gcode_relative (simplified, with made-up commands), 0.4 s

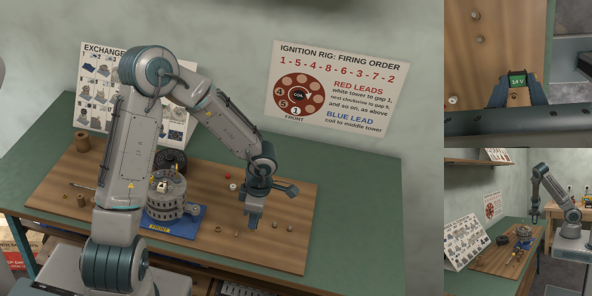R 390 -230 117, 1 0 -100, -100 -3 -1, 29. Base. Camera -416 -314 1087, 73 17 -67, 26 -96 4

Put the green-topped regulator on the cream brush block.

G91 G1 X-1.7 Y83.9 Z37.2 A0.1 B-0.3 C28.2 S14.8
